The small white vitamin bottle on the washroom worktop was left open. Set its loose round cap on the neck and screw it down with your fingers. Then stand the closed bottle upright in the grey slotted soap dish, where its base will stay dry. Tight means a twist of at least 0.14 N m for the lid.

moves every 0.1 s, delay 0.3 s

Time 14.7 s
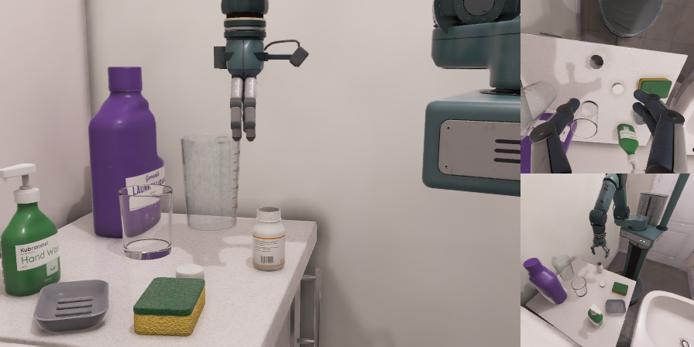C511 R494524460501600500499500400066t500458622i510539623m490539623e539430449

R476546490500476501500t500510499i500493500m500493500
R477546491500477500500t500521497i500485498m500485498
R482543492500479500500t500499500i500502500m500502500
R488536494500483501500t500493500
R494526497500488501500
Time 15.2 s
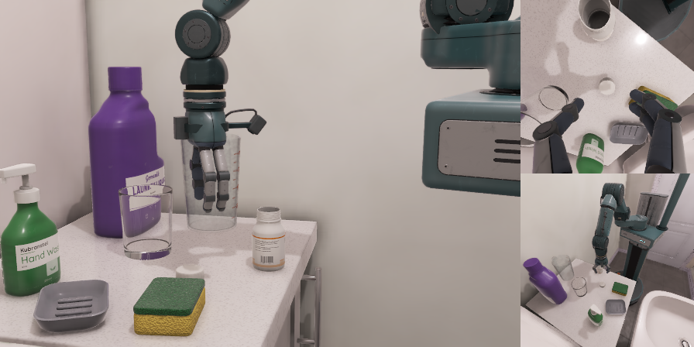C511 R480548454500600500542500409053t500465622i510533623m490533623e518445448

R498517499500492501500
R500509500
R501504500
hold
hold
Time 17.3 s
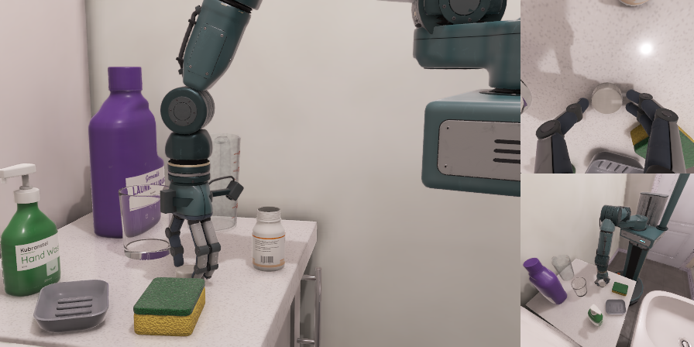C511 R475571452499600501563502423045t500470622i510530623m490530623e505466447

Rt500499500i500499500m500495500
Rt500507499i500495499m500495499
Rt500521493i500485496m500485496
Rt500533485i500476491m500477491
Rt500534483i500474490m500474490
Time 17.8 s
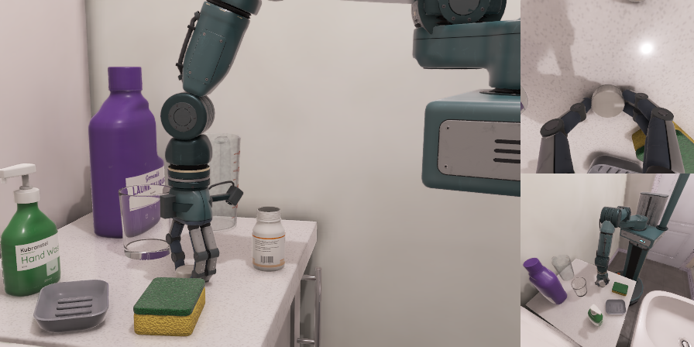C511 R475572452498600502563502423037t500474622i510526623m490525623e505467447

R501499500t500533483i500472489m500472489
R501494500500502499500
R502487500499503498500t500532484
R504476502500505497500
R509465504502508496500
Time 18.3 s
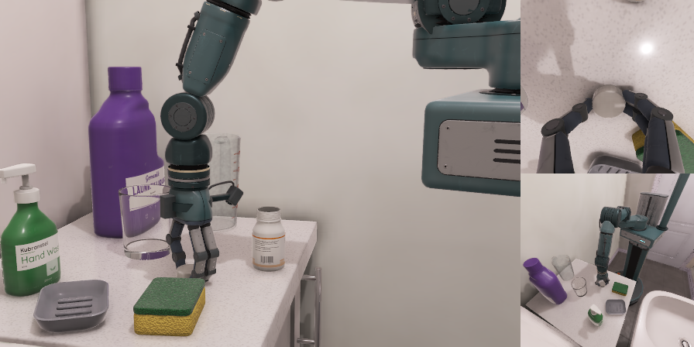C511 R475572452498600502563502423033t500477621i510524623m490524623e505467447

R519459509503510496500
R530460514503511495500e527467506
R540468519502511495500
R544477522502511495500
R540486520502510495500
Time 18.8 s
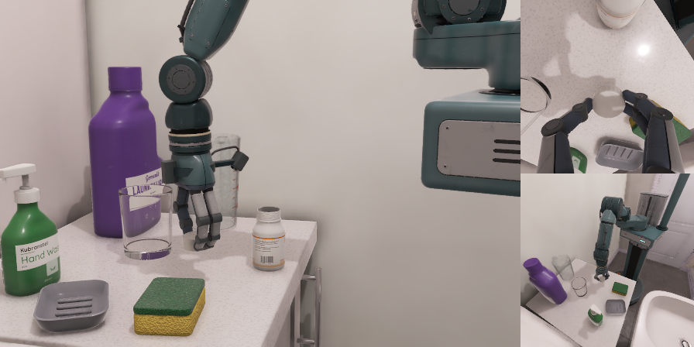C511 R478558454504600503554501416032t500477621i510524623m490524623e510455447

R532492516501508496500
R522498510501505497500
R513502506501503498500
R505503502
R502502500
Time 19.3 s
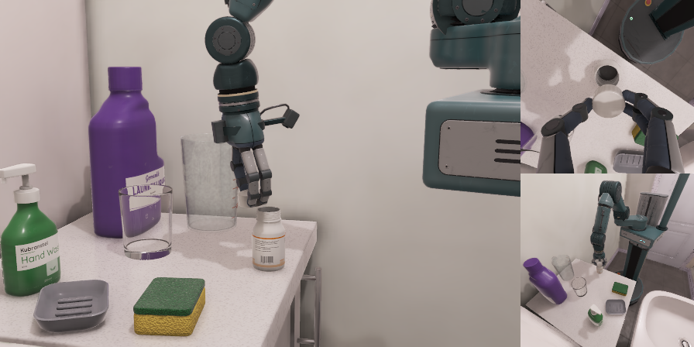C511 R498546464513599505538500407032t500477621i510524623m490524623e524443453

hold
hold
R501501500
R501503500
R501505500
R502506500
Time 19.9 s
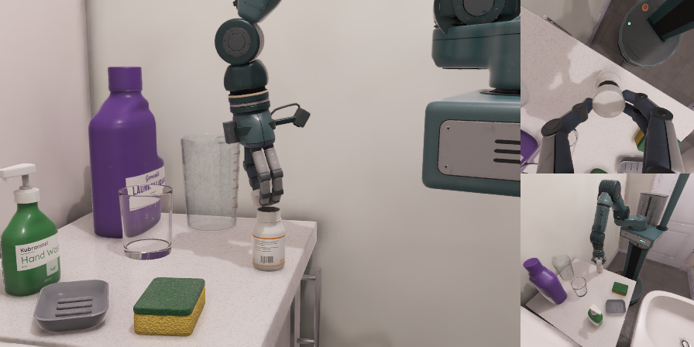C511 R502546466515599506535500406032t500477621i510524623m490524623e525443454

R502506500
R503504500
R504502501
R505501501
R505501501
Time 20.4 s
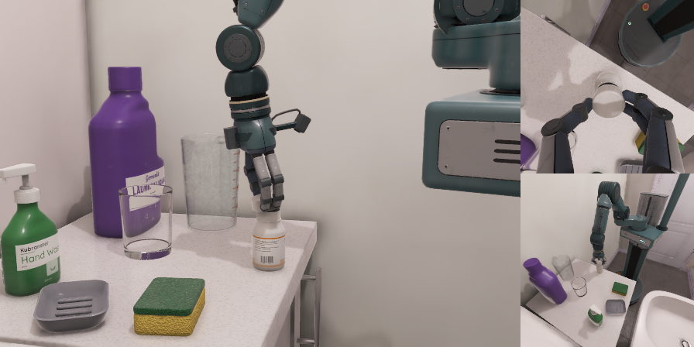C511 R502549466515599506535500406032t500477621i510524623m490524623e524445454

R504502501499500502500
R503504501498500505500
R502505500497500508500
R503505500497500509500
R502505500497500508500
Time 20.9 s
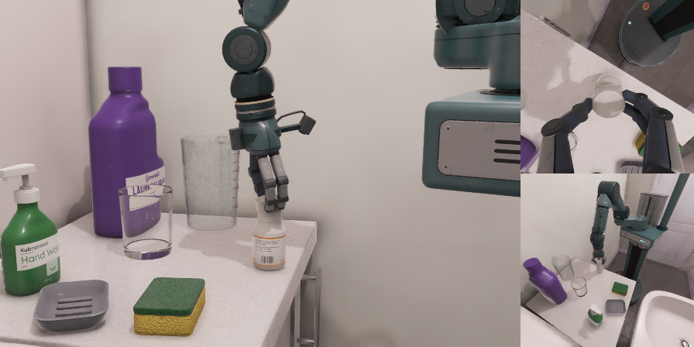C511 R504549466513599505535500406032t500477621i510524623m490524623e525444455

R502506500498500505500
R501505500499500503500
hold
hold
hold
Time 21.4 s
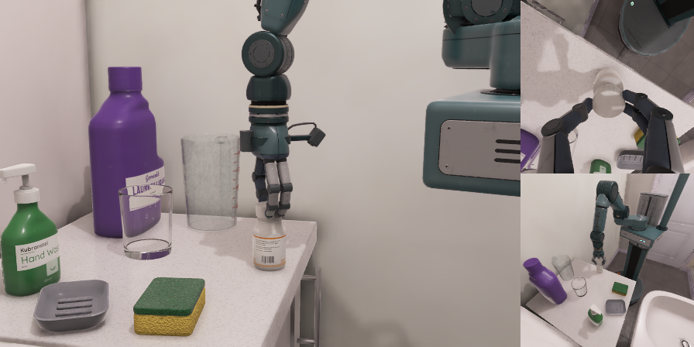C511 R504552466500600500535500406032t500477621i510524623m490524623e528444457

hold
hold
R500501499
hold
R501501499
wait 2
R501502500500503500500
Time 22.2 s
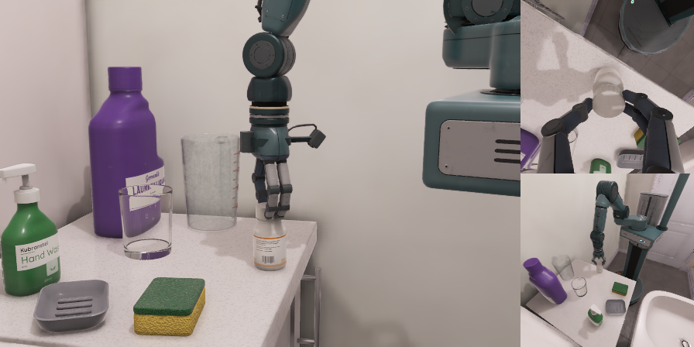C511 R504552466500600500535500406032t500477621i510524623m490524623e528444458

R501505500500509500500
R501507500500520500500
R501508499500535500500
R500509499500545500500
R500509500500550500500
R500509500500552500500
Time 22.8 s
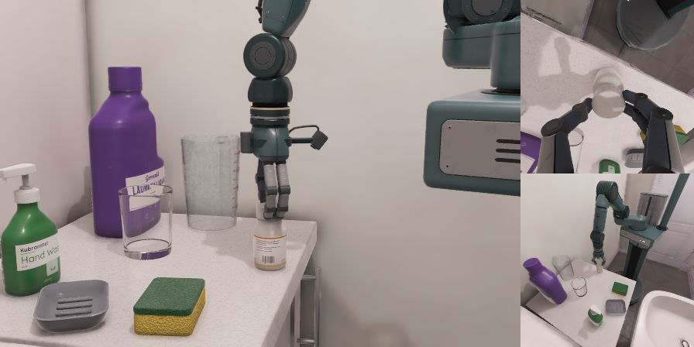C511 R504552467500600500521500402032t500477621i510524623m490524623e528445458

R500509500499553499500
R500509500499553499500
R500510500500552500500
R500510500500552500500
R500509500500553500500
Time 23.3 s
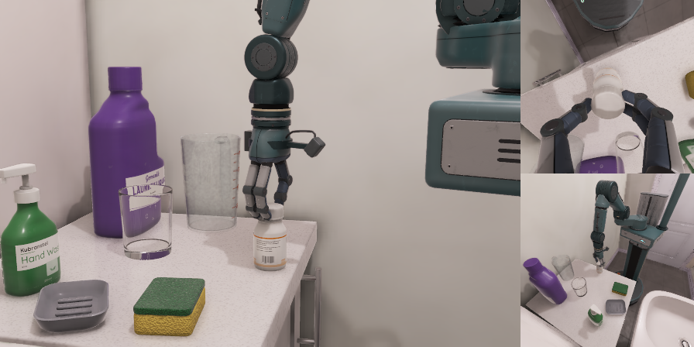C511 R504553466500600500438500422032t500476621i510524622m490523622e526444458

R500510500500553500500
R500510500499552500500
R500510500499552500500
R500510500500553499500
R500510500500553499500
